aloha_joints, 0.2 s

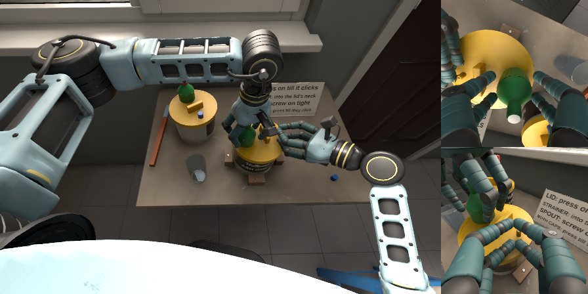R joints -6 22 -5 125 69 -62 46, 453 -82 150, 46 81 -37, 87 -50 0, 0, tips 19 -8 130, 19 5 131, -19 8 131, -19 -5 131. L joints 86 20 -87 99 -94 92 -158, 427 12 157, 0 0 -100, -55 83 0, 52, tips 19 34 131, 19 -34 131, -19 -34 131, -19 34 131. Torso joints 606. Base. Camera 118 15 581, 51 11 -85, 21 -98 0
[1.500, 0.352, -1.514, 1.721, -1.633, 1.612, -2.759, 0.46, 0.019, 0.034, 0.131, 0.019, -0.034, 0.131, -0.019, -0.034, 0.131, -0.019, 0.034, 0.131, -0.099, 0.392, -0.085, 2.176, 1.211, -1.076, 0.801, 0.00, 0.019, -0.008, 0.130, 0.019, 0.005, 0.131, -0.019, 0.008, 0.131, -0.019, -0.005, 0.131, 0.606, 0.000, 0.000, 0.000]

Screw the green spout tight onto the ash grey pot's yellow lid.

[1.493, 0.349, -1.506, 1.716, -1.639, 1.619, -2.318, 0.47, 0.019, 0.035, 0.131, 0.019, -0.035, 0.131, -0.019, -0.035, 0.131, -0.019, 0.035, 0.131, -0.099, 0.393, -0.086, 2.170, 1.207, -1.078, 0.799, 0.00, 0.019, -0.007, 0.129, 0.019, 0.002, 0.129, -0.019, 0.003, 0.129, -0.019, 0.001, 0.128, 0.605, 0.000, 0.000, 0.000]
